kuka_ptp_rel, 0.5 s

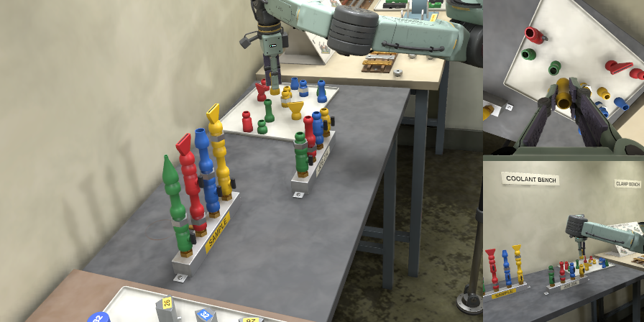R joints -39 107 87 98 72 90 -73, 730 -105 96, 1 -1 -100, 25 -97 1, 19. Torso joints 618. Base. Camera 541 1376 717, 18 -84 -50, -98 -14 -12

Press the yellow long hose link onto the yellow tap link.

PTP_REL {A1 -18.43, A2 2.40, A3 -8.51, A4 13.62, A5 -4.87, A6 2.58, A7 2.21}
GRIP(0.4)
